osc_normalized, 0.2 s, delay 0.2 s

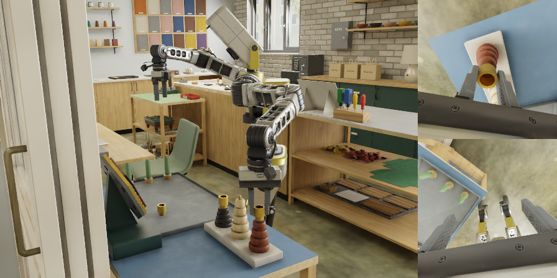R 465 -24 1183, 0 0 -100, 0 -100 0, 110. L -49 735 966, 0 0 -100, 98 18 0, 30. Base. Camera -127 1788 1417, 19 -95 -23, -98 -19 -3

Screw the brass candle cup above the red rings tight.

[0.000, 0.000, 0.000, 0.000, 0.000, 0.000, -1.00, 0.000, 0.000, 0.003, 0.000, 0.000, 0.000, 0.56, 0.000, 0.000, 0.000]
